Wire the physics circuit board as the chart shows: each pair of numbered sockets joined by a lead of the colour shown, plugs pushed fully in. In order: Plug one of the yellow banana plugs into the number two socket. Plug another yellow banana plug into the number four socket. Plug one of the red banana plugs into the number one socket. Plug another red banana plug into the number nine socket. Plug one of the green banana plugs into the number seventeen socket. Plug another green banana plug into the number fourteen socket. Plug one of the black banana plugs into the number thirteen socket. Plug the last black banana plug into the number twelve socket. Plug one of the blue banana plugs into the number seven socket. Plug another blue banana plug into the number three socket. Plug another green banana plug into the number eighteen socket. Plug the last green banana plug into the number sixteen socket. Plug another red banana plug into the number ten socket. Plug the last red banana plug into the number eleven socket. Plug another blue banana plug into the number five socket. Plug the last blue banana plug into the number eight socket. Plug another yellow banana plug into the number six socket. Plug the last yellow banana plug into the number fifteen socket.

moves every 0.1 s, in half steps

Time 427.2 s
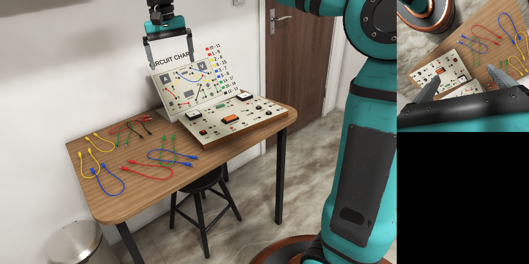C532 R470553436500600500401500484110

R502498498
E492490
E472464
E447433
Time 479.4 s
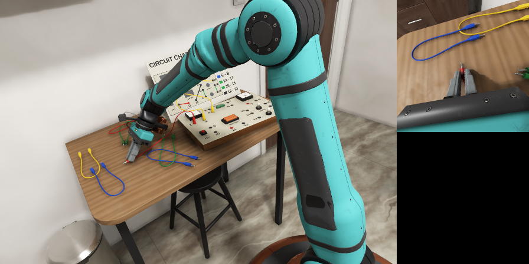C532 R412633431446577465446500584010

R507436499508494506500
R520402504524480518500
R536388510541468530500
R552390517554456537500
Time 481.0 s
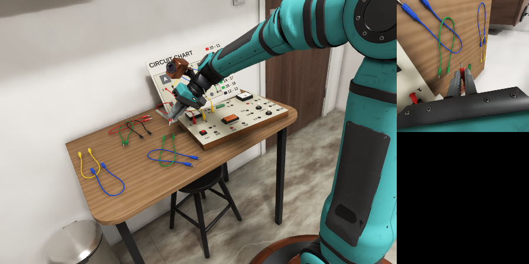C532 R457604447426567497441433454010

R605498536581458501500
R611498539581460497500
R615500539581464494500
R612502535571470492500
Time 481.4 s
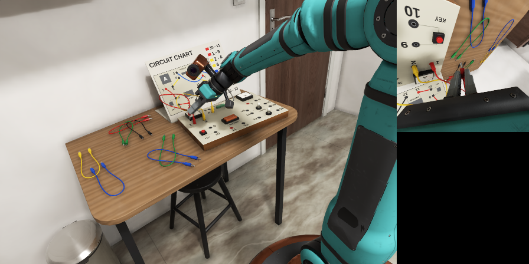C532 R477604454424564512460469414010

R601510534560476490500
R572534525543480489500
R543558515529482490500
R519570506
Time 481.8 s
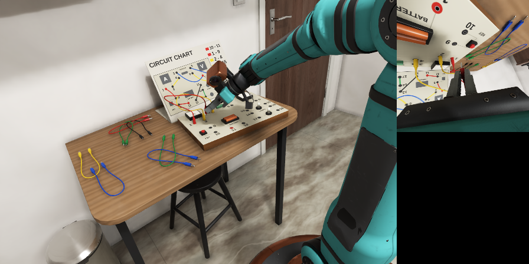C532 R491608459425563520472497404010

R507564501
R504540498501498497500
R501520497
hold
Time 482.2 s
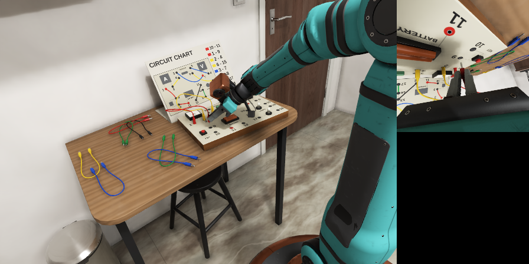C532 R492617459426564520474500403010

hold
hold
hold
hold
hold
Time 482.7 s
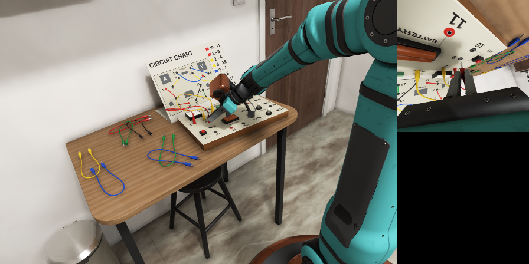C532 R492617459426564520474500403010

R499498498
hold
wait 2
R502502499
R502508499
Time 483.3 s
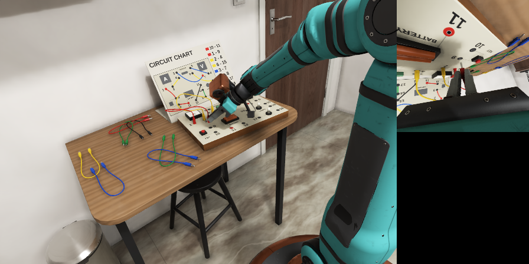C532 R492617459426564520474500403010

R502510499
R502510499
R501510497
R501512497
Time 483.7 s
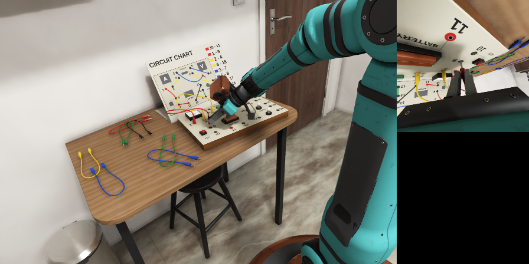C532 R492619459426564520474500403010

R499518498499500498500
R500520500500500496500
R499524498499500494500
R499524498
